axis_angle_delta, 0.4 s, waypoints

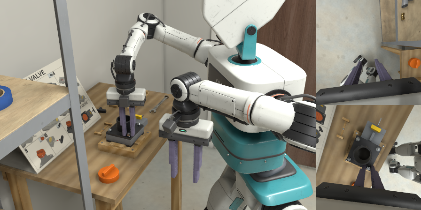R 419 -158 87, 0 0 -100, -93 36 0, 19. L 330 230 168, 0 0 -100, 81 -59 0, 50. Base. Camera 583 1008 804, -20 -86 -46, -97 24 -2

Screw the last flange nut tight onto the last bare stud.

right position: 0.0 0.1 0.1; rotation: 0.00 0.00 1.00 53.3
left position: 0.0 0.0 0.0
base: 0.0 0.0 0.0
